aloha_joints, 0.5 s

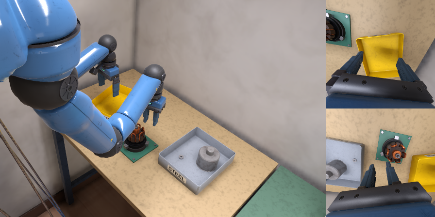R joints -20 23 85 0 -108 -2, 544 -52 1031, 1 0 -100, -37 93 -1, 31. L joints 2 19 91 0 -111 -2, 544 230 1032, 0 0 -100, 0 100 0, 94. Torso joints 845. Base. Camera -97 -648 1810, 59 50 -63, 70 -71 10
[0.030, 0.333, 1.596, -0.001, -1.930, -0.031, 1.00, -0.343, 0.403, 1.488, -0.006, -1.881, -0.038, 0.33, 0.845, 0.000, 0.000, 0.000]

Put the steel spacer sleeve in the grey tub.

[0.030, 0.333, 1.596, -0.001, -1.929, -0.030, 1.00, -0.462, 0.377, 1.402, -0.001, -1.780, 0.003, 0.34, 0.845, 0.000, 0.000, 0.000]
